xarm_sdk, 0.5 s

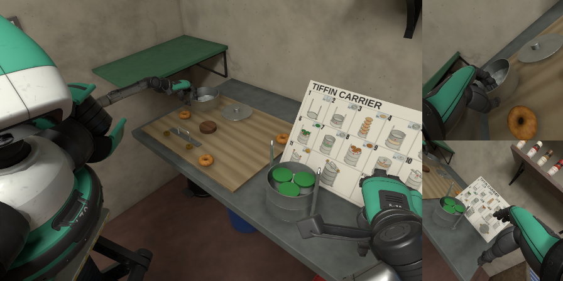R 651 38 278, 8 38 -92, 20 90 39, 96, tips 15 -12 123, 21 106 124, 4 106 125, -13 107 122, -28 104 102. L 142 818 61, 23 25 -94, -64 -68 -34, 20, tips 15 -29 124, 23 -63 125, 6 -64 125, -10 -40 66, -21 -39 60. Base. Camera 483 -313 706, -19 78 -60, 98 16 -10
right.set_servo_cartesian([650.9, 37.8, 277.8, 157.3, 0.0, 167.7])
right.set_gripper_position(850)
right.move_thumb(15.0, -12.1, 123.0)
right.move_index(21.1, 105.7, 124.2)
right.move_middle(4.0, 106.3, 125.3)
right.move_ring(-12.5, 106.7, 121.6)
right.move_little(-28.1, 104.4, 102.2)
left.set_servo_cartesian([142.3, 818.2, 61.0, -160.0, 0.2, -43.1])
left.set_gripper_position(174)
left.move_thumb(14.9, -29.2, 124.0)
left.move_index(23.4, -63.3, 125.5)
left.move_middle(5.8, -64.2, 125.0)
left.move_ring(-9.8, -40.2, 66.0)
left.move_little(-21.3, -38.9, 59.5)
base.move(0.0, 0.0, 0.0)

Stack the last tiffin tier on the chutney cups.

right.set_servo_cartesian([651.0, 37.7, 277.7, 157.3, 0.0, 167.7])
right.move_thumb(14.9, -12.0, 123.1)
right.move_index(21.1, 105.6, 124.3)
right.move_ring(-12.6, 106.7, 121.6)
left.set_servo_cartesian([142.6, 818.2, 61.1, -159.9, 0.2, -43.2])
left.set_gripper_position(45)
left.move_thumb(15.0, -35.7, 124.1)
left.move_index(23.4, -52.9, 125.6)
left.move_middle(6.4, -56.1, 125.1)
left.move_ring(-9.8, -40.2, 66.1)
left.move_little(-21.4, -38.9, 59.1)
